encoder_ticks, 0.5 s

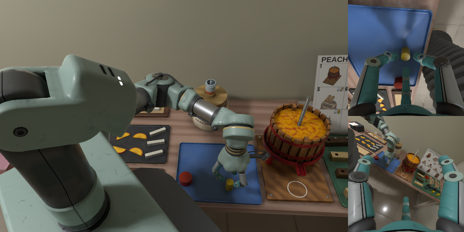R joints 6 63 45 125 -84 97 -132, 341 -319 1214, 47 82 -33, 84 -52 -11, 142, tips 0 -82 147, 71 41 147, -71 41 147. L joints 70 27 -86 109 -145 111 -54, 432 82 852, 0 0 -100, -17 -99 0, 36, tips 0 26 147, 22 -13 147, -23 -13 147. Torso joints 384. Base. Camera 38 -217 1606, 39 60 -70, 79 -60 -7
2112,2760,2561,3472,1088,3149,551,142,0,-82,147,71,41,147,-71,41,147,2844,2352,1071,3290,402,3313,1431,36,0,26,147,22,-13,147,-23,-13,147,384,0,0,2048

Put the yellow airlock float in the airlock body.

2112,2760,2561,3472,1088,3149,551,142,0,-82,147,71,41,147,-71,41,147,2823,2351,1062,3275,390,3290,1431,37,0,26,147,23,-13,147,-23,-13,147,384,0,0,2048
